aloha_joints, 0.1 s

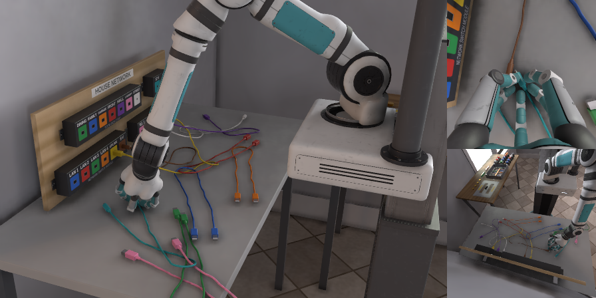R joints -27 50 110 -77 35 -35, 579 114 22, 40 -42 -82, -56 59 -57, 23, tips 0 -19 147, 20 -6 147, 12 15 146, -13 15 146, -19 -6 147. Torso joints 731. Base. Camera -9 1155 707, 29 -86 -41, -94 -33 3
[-0.479, 0.873, 1.918, -1.339, 0.603, -0.616, 0.14, 0.000, -0.019, 0.147, 0.020, -0.006, 0.147, 0.012, 0.015, 0.146, -0.013, 0.015, 0.146, -0.019, -0.006, 0.147, 0.731, 0.000, 0.000, 0.000]

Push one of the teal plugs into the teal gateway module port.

[-0.488, 0.877, 1.920, -1.341, 0.605, -0.604, 0.10, 0.000, -0.015, 0.147, 0.015, -0.005, 0.147, 0.010, 0.014, 0.147, -0.009, 0.013, 0.146, -0.015, -0.004, 0.147, 0.731, 0.000, 0.000, 0.000]
